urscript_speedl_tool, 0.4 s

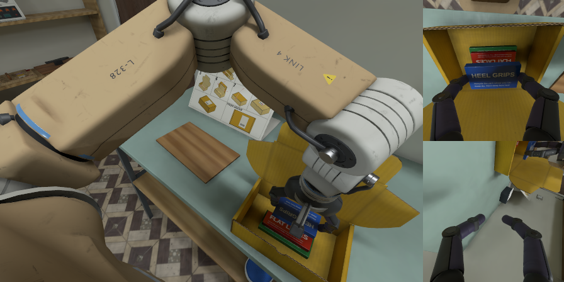R 498 376 -3, -23 40 88, -43 -86 28, 30, tips 0 -24 146, 0 23 146. L 193 412 209, 12 98 17, -82 0 57, 88, tips 0 52 146, 0 -52 147. Base. Head 40 42. Camera 525, 0 67 74, 100 0 0

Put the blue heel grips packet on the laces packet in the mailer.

speedl(in_tool([0.000, 0.000, 0.000, 0.00, 0.00, 0.00]), a=5) # right
rq_move(193) # right
set_thumb([0.000, 0.000, 0.000]) # right
set_index([0.000, 0.000, 0.000]) # right
speedl(in_tool([0.014, 0.002, 0.070, 0.02, -0.01, 0.02]), a=5) # left
rq_move(108) # left
set_thumb([0.000, 0.000, 0.000]) # left
set_index([0.000, 0.000, 0.000]) # left
set_base([0.000, 0.000, 0.000])
set_head([0.00, 0.00])
